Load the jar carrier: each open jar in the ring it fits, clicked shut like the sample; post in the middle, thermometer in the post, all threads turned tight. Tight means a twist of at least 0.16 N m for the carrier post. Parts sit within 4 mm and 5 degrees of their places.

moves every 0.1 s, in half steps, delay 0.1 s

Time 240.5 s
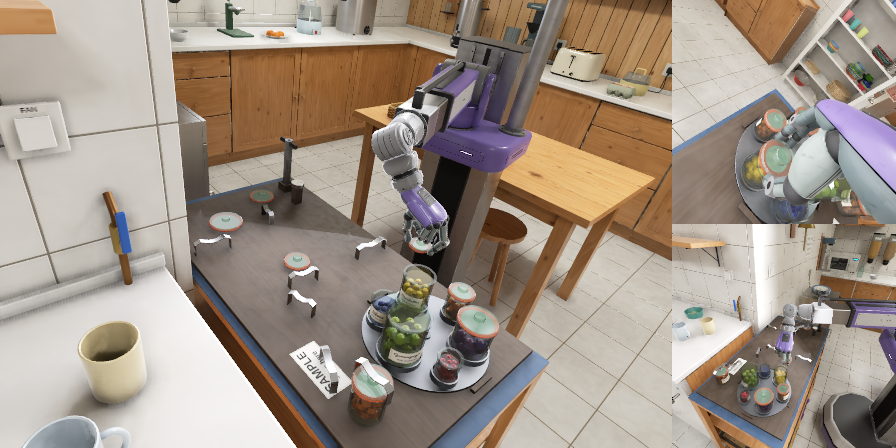C533 R565626433500600501579501439043t515515622i524573623m506573622r492529564l483531556e551576471

R522466392498536499500
R518468387497532501500
R516472387497530501500
R512478385497530501500
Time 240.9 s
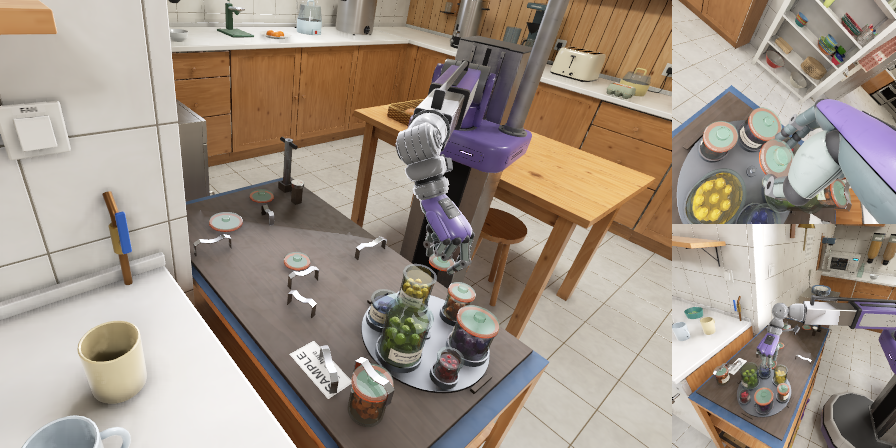C533 R570620410500600502562501421043t515515622i524573623m506573622r492529564l483531556e558571455

R511496389497530501500
R511520393497528501500
R511548408497524501500
R508576433497518501500
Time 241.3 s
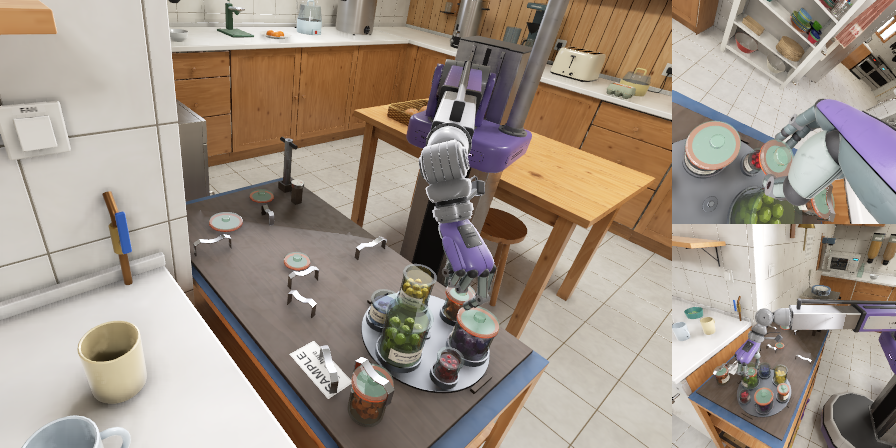C533 R572621386500600502544502410043t515515622i524573623m506573623r492529564l483531556e563570436

R504580462496510500500
R500568485
R499542497497502501500
hold
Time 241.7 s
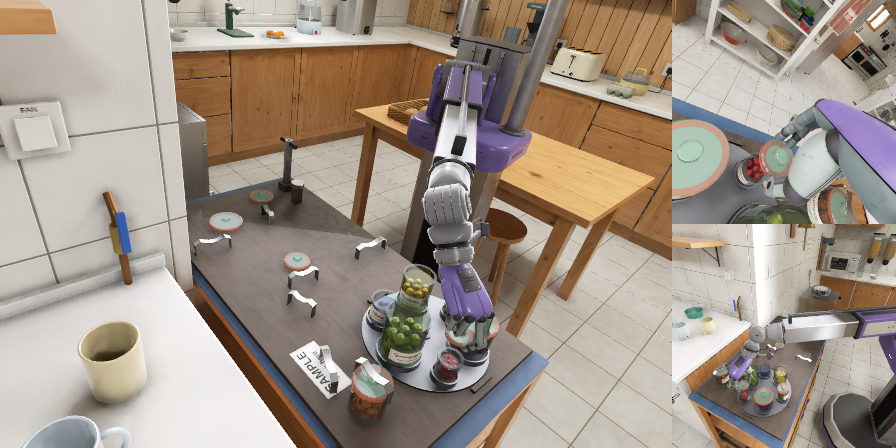C533 R573636379500600500539500408043t515515622i524573623m506573623r492529564l483531556e566583427

hold
R500498504500500500500
Rt502515497i498489498r500500498
R499500502
R499512502
